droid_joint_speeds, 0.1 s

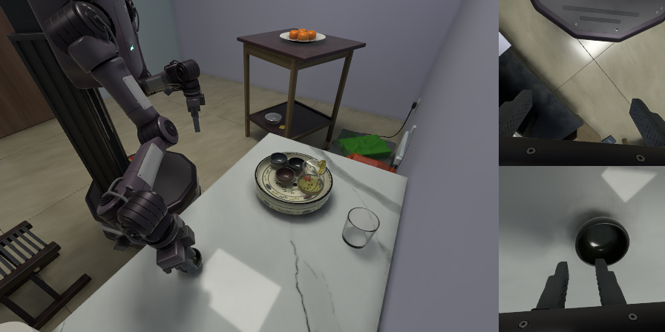R joints 27 11 98 87 -62 -105 -40, 259 -626 65, 26 2 -97, -6 100 0, 30. L joints 0 0 -49 115 0 -115 49, 304 -44 123, 0 0 -100, 0 100 0, 110. Torso joints 441. Camera 343 -941 609, 15 75 -64, 98 -21 -1

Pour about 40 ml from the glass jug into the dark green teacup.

[0.24, -0.18, -0.47, 0.16, 0.11, -0.20, 0.18, 0.73, 0.00, 0.00, 0.00, 0.00, 0.00, 0.00, 0.00, 0.00, 0.000]
